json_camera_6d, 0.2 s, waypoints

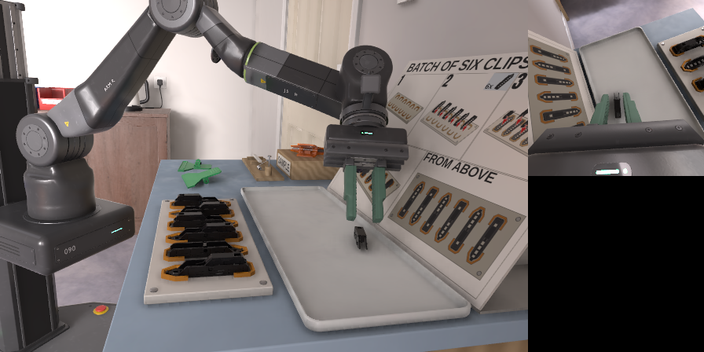R 135 47 500, -10 91 -40, -99 -7 9, 23. Camera 214, 4 -97 -24
{"arm": {"position": [0.135, 0.047, 0.500], "rotation": [-0.050, -0.403, -0.914, -0.994, -0.070, 0.085], "gripper": 0.023}}

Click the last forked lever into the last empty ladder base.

{"arm": {"position": [0.134, 0.052, 0.499], "rotation": [-0.047, -0.402, -0.915, -0.995, -0.065, 0.080], "gripper": 0.023}}
